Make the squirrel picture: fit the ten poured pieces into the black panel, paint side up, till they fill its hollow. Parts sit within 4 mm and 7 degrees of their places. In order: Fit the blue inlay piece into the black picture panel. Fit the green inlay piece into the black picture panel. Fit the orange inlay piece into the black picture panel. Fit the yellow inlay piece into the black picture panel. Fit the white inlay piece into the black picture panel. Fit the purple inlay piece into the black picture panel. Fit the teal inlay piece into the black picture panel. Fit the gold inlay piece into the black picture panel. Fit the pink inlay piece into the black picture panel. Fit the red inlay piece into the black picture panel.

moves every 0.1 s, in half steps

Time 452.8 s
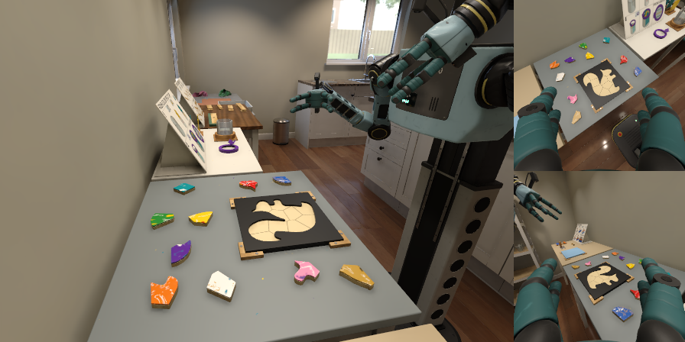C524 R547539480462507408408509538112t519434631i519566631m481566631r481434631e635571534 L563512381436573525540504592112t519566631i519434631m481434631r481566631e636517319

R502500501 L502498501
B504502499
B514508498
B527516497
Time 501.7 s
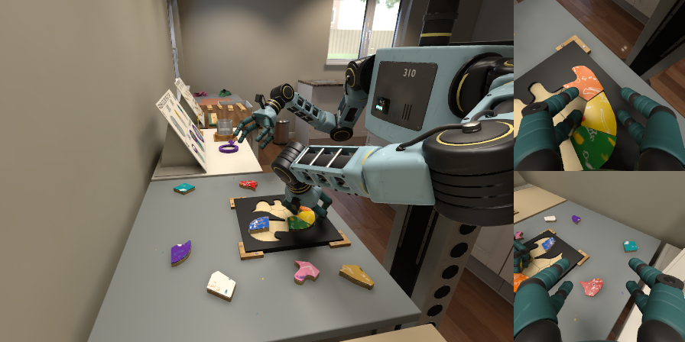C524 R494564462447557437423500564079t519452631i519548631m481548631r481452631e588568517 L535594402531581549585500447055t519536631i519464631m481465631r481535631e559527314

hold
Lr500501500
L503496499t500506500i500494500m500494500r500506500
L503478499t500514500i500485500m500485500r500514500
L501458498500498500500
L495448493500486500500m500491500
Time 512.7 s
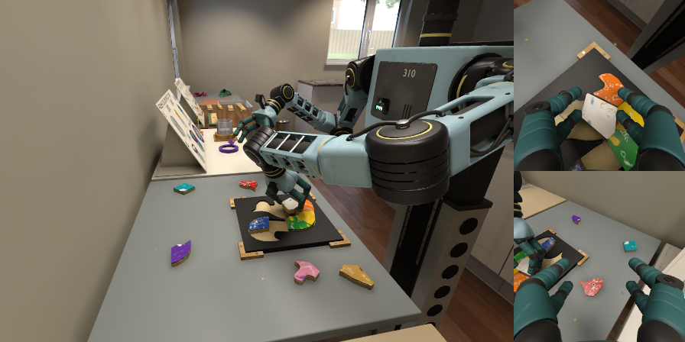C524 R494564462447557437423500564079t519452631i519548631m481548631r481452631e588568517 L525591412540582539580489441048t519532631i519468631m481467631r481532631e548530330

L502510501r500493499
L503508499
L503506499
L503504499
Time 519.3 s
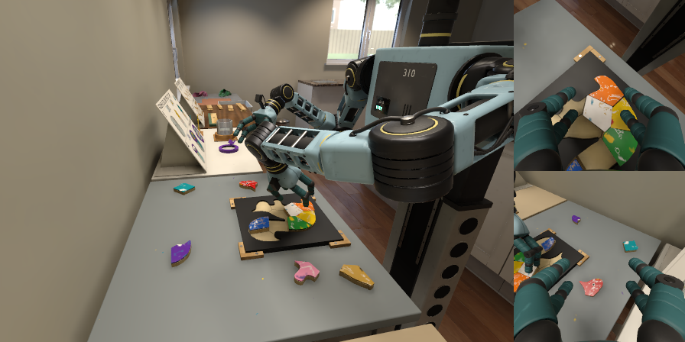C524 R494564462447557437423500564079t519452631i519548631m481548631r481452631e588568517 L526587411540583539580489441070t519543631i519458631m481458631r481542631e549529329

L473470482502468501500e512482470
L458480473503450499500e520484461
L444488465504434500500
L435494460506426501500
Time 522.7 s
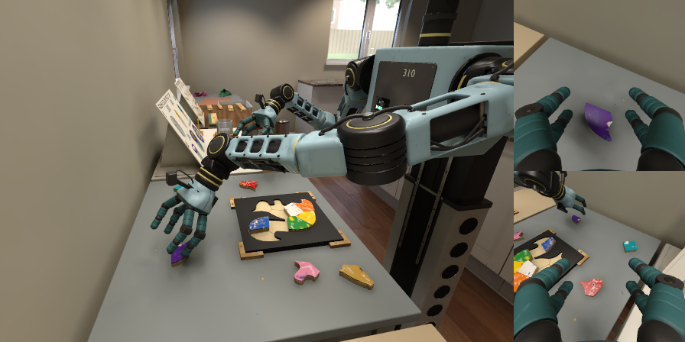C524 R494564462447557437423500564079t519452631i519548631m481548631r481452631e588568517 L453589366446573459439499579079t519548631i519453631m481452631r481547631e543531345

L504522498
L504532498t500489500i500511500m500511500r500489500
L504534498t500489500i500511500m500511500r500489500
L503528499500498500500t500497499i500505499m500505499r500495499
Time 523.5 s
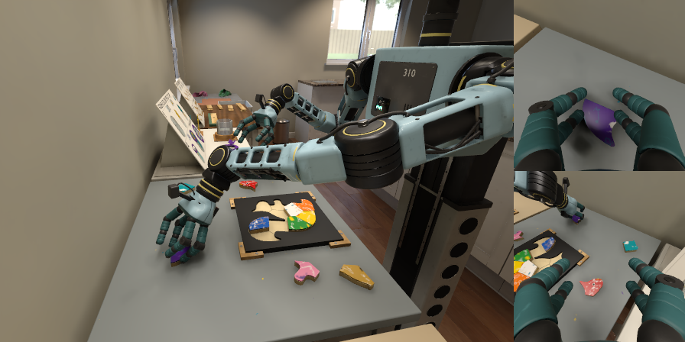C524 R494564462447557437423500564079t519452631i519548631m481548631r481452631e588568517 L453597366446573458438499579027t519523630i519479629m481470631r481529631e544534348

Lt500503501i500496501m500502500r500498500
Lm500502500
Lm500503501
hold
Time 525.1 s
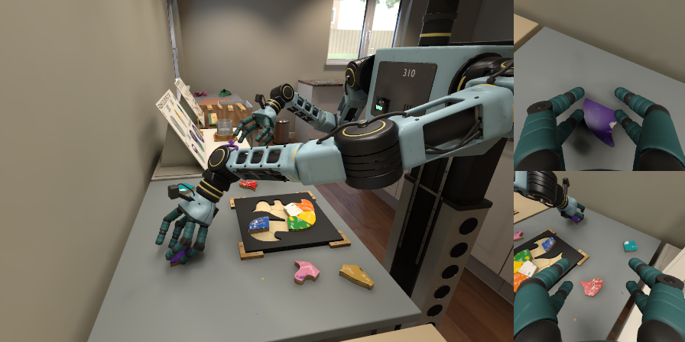C524 R494564462447557437423500564079t519452631i519548631m481548631r481452631e588568517 L453597366446573458439500579040t519528631i519472631m481470631r481530632e544535348

L504476498
L507456500500504500500t500501500r500493498
L513438501498510499500
L525438505498522499500m500507499
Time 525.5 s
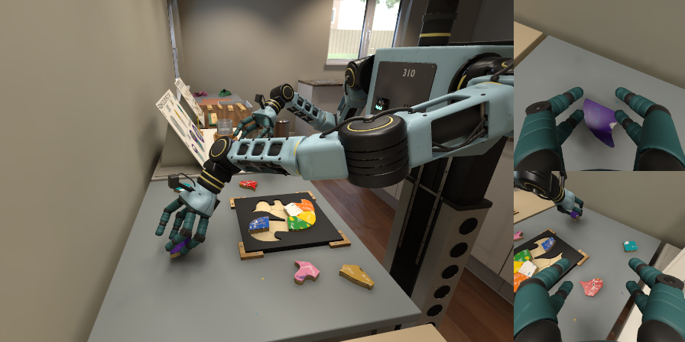C524 R494564462447557437423500564079t519452631i519548631m481548631r481452631e588568517 L454589366445573460441500581043t519529631i519470631m481470631r481530631e544532344

L540452511500538500500
L552474514500550500500
L560490516501554498500
L563496518501556498500r500493499
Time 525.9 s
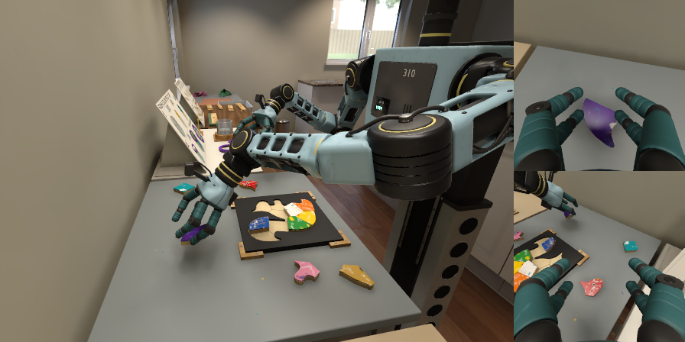C524 R494564462447557437423500564079t519452631i519548631m481548631r481452631e588568517 L462585369436573477466500594043t519529631i519470631m481470631r481530631e548528329

L562498520501556498500m500508499
L562500520501558498500r500492499
L562500520501558498500
L562500520501558498500e545482443
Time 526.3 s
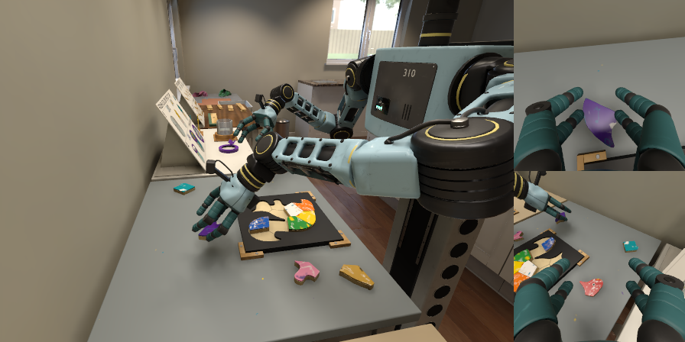C524 R494564462447557437423500564079t519452631i519548631m481548631r481452631e588568517 L473585373432573499499500600043t519529631i519470631m481470631r481530631e556527317

L564500521500556500500e543480449
L564500521500556500500
L564500521503558499500
L562500520503558499500
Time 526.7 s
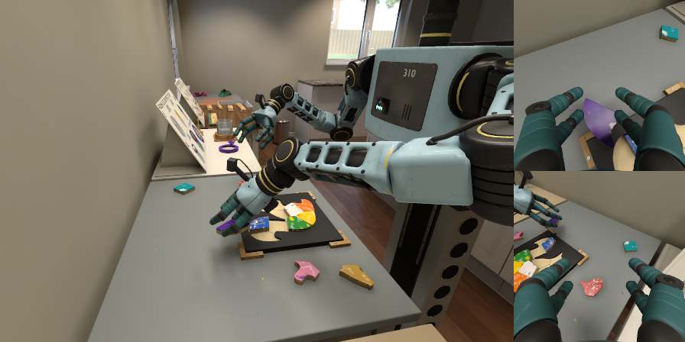C524 R494564462447557437423500564079t519452631i519548631m481548631r481452631e588568517 L483585377435573521532501595043t519529631i519470631m481470631r481530631e564524309

L562500520501558498500
L562500520500558500500m500509498r500492499
L562502520501558498500
L561506519501556498500e519466483
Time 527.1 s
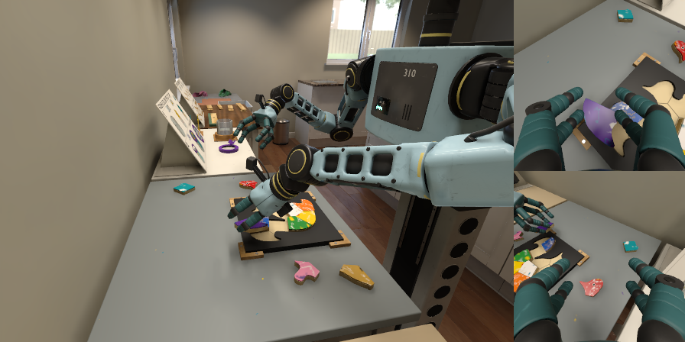C524 R494564462447557437423500564079t519452631i519548631m481548631r481452631e588568517 L494585381447574541562501579043t519529631i519470631m481470631r481530631e570520303

L556510519501550498500e510468490
L547518515500542500500r500491499
L533528510500530500500
L520530505
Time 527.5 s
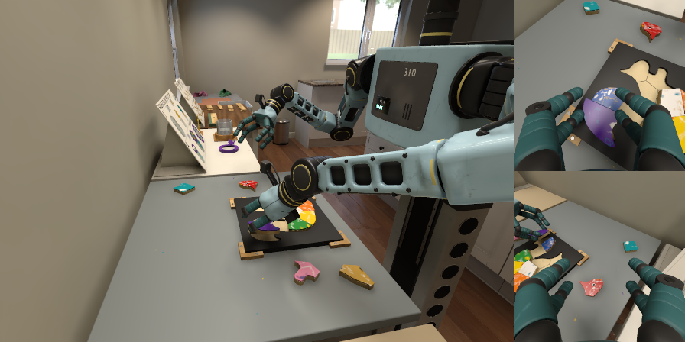C524 R494564462447557437423500564079t519452631i519548631m481548631r481452631e588568517 L501589383457574553578501562043t519529631i519470631m481470631r481530631e571516302

L510520503501508498500
hold
hold
Lr500490499
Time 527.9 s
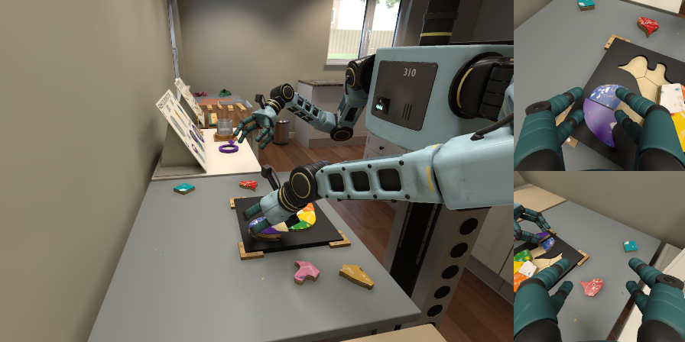C524 R494564462447557437423500564079t519452631i519548631m481548631r481452631e588568517 L502590384459574554580500561043t519529631i519470631m481470631r481530632e571517303

L503498499m500508499
hold
Lr500490498
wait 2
Lm500509498
Lm500510498
L502498504
Lr500491497
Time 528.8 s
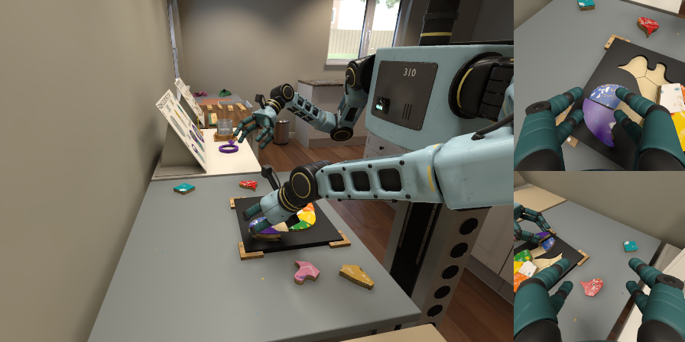C524 R494564462447557437423500564079t519452631i519548631m481548631r481452631e588568517 L502590384459574554579500561043t519529631i519470631m481469631r481529632e571517302

hold
hold
hold
L503502502500498500500r500492498
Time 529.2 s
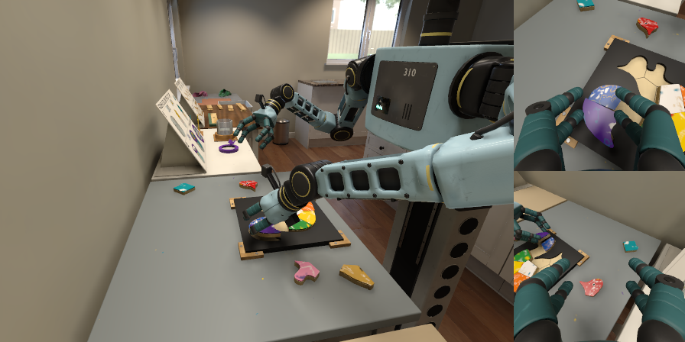C524 R494564462447557437423500564079t519452631i519548631m481548631r481452631e588568517 L502590384459574554580500561043t519529631i519470631m481469631r481529631e570517303

L505504503500492500500m500511498
L504506505502490501500
L503508502
L502510501r500491499
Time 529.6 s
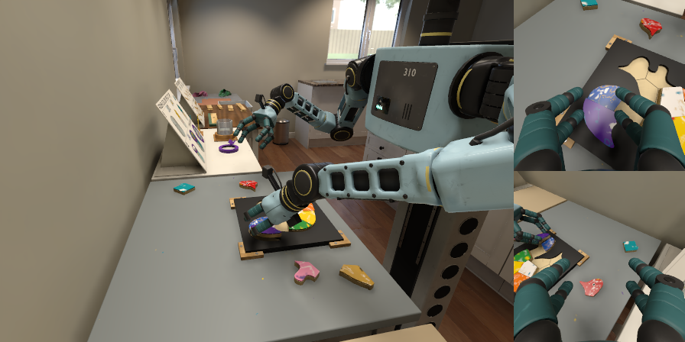C524 R494564462447557437423500564079t519452631i519548631m481548631r481452631e588568517 L502591385457573552577499564043t519529631i519470631m481470631r481530630e571519303

L502508501
L502506501
hold
hold
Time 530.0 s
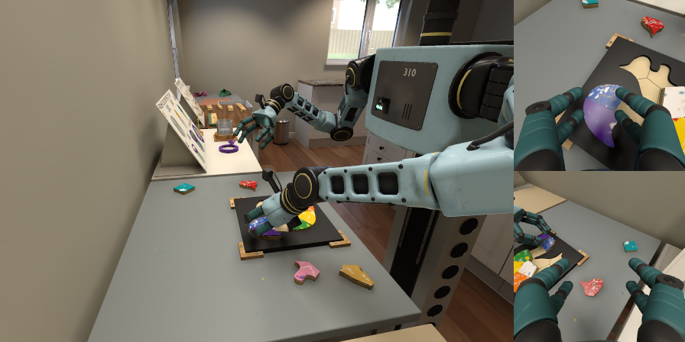C524 R494564462447557437423500564079t519452631i519548631m481548631r481452631e588568517 L502593385456573552577500564043t519529631i519470631m481470631r481530631e571519303

hold
Lm500510497
Lr500490499
hold
Lm500510498
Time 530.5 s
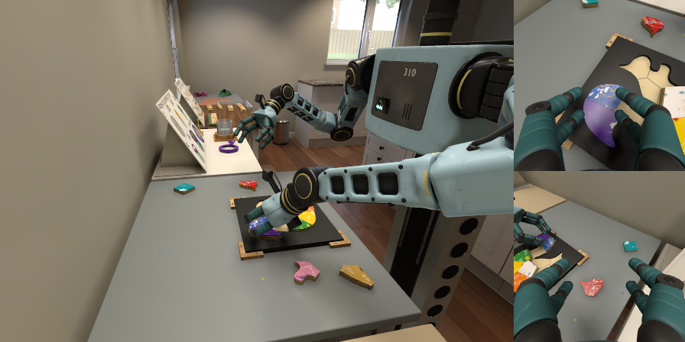C524 R494564462447557437423500564079t519452631i519548631m481548631r481452631e588568517 L502593385456573552577500564043t519529631i519470631m481471631r481531631e571519303

hold
Lr500489498
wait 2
L500500500m500509499
L499502497
L499506497497502501500r500489498
L501508498
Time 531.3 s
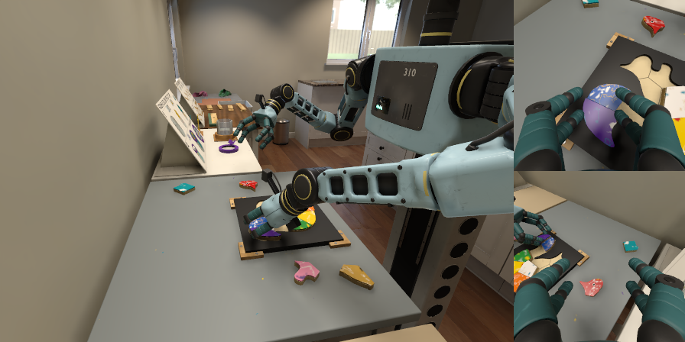C524 R494564462447557437423500564079t519452631i519548631m481548631r481452631e588568517 L502593384457573552577500564043t519529631i519470631m481470631r481530631e570520303

L503508499
L503506499500500500500
hold
L502500501
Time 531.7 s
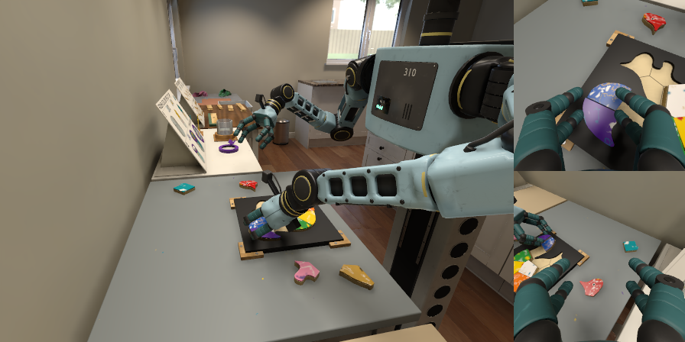C524 R494564462447557437423500564079t519452631i519548631m481548631r481452631e588568517 L502594384457574552577501564043t519529631i519470631m481470631r481530631e570520303

Lr500489497
Lm500510498
hold
hold
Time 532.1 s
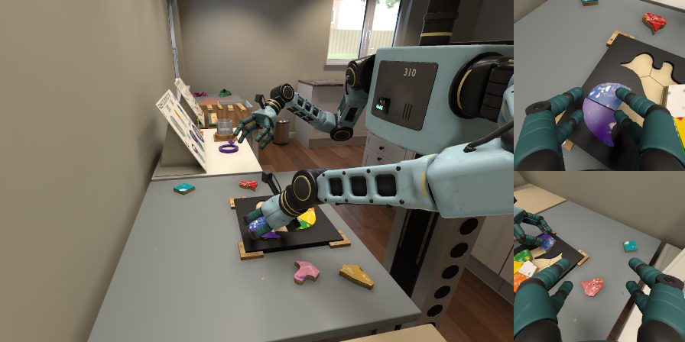C524 R494564462447557437423500564079t519452631i519548631m481548631r481452631e588568517 L502594384457574552577500564043t519529631i519470631m481470631r481529631e570520303

Lm500511498
L503500499
L505500499
L505502499503498499500
Lr500490498
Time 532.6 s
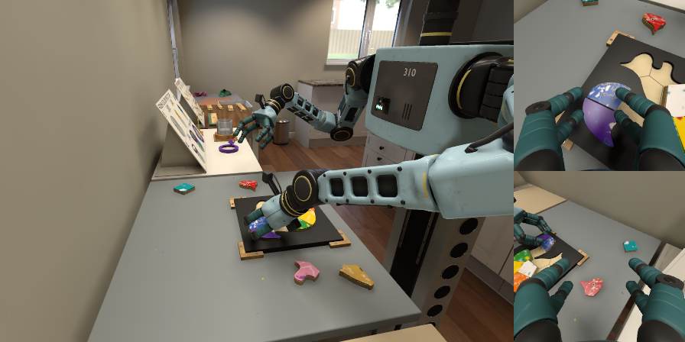C524 R494564462447557437423500564079t519452631i519548631m481548631r481452631e588568517 L502594384456573552577500564043t519529631i519470631m481470631r481529631e570520303

L504502500
L503502502
L502502501
Lm500512498
L501502498
